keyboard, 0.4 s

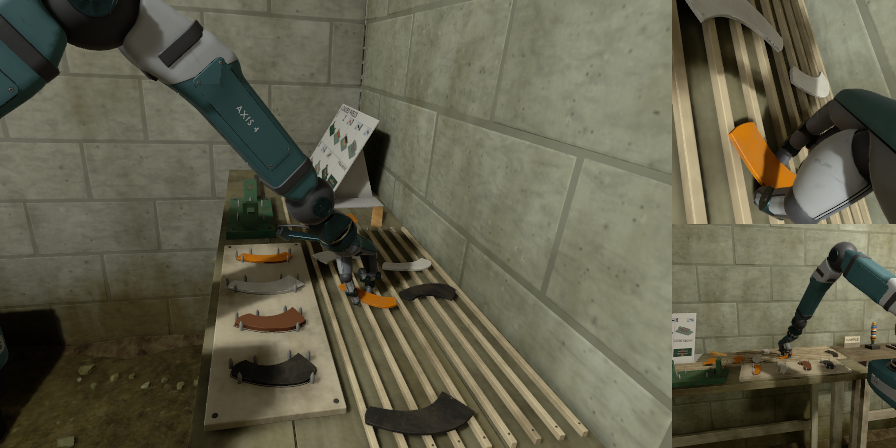R 72 408 655, 19 97 -15, 64 -1 77, 12, tips 16 28 124, 17 67 125, 6 43 72. Base. Camera 425, 2 38 92, 100 -5 0

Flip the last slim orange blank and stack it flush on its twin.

> a3 r21 w5 q1 x12 thumb 0 1 0 index 1 -1 0 middle 0 0 -5
